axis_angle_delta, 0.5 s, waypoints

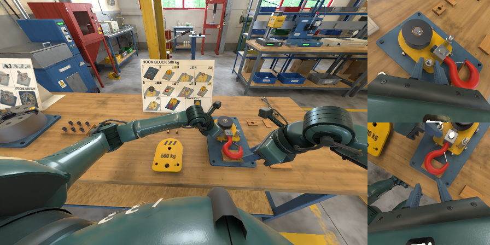R 384 -139 980, 23 29 -93, 82 -57 2, 40. L 529 -40 913, 46 -49 -74, -73 -68 -1, 26. Base. Head 14 43. Camera 109 21 1338, 71 18 -68, 25 -97 0

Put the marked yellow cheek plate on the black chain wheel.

right position: 0.0 0.0 0.0; rotation: 0.26 -0.04 -0.96 0.5
left position: -0.3 0.3 4.8; gripper: 4.0
base: 0.0 0.0 0.0
